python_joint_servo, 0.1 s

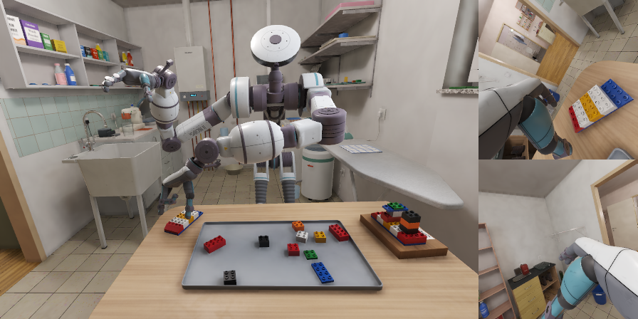R joints 22 59 46 136 -138 78 -99, 567 -548 495, 82 20 -54, 45 -80 39, 119, tips 21 -14 152, 30 130 154, 6 130 155. L joints 104 -1 -94 77 73 -41 -28, 706 -380 82, 41 -8 -91, 19 98 0, 60, tips 21 -3 153, 21 -112 154, 9 -54 91. Torso joints 469. Camera 1380 -53 482, -95 -12 -29, -11 99 -5
right.servo_j([0.378, 1.032, 0.806, 2.366, -2.416, 1.354, -1.730])
right.gripper.move(0.119)
right.move_thumb(0.021, -0.014, 0.152)
right.move_index(0.030, 0.130, 0.154)
right.move_middle(0.006, 0.130, 0.155)
left.servo_j([1.808, -0.009, -1.632, 1.346, 1.282, -0.716, -0.481])
left.gripper.move(0.060)
left.move_thumb(0.021, -0.003, 0.153)
left.move_index(0.021, -0.112, 0.154)
left.move_middle(0.009, -0.054, 0.091)
torso.move(0.469)

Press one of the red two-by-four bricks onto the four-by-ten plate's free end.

left.servo_j([1.825, 0.025, -1.637, 1.410, 1.111, -0.751, -0.221])
left.move_thumb(0.022, -0.002, 0.153)
left.move_index(0.021, -0.113, 0.154)
left.move_middle(0.008, -0.054, 0.093)
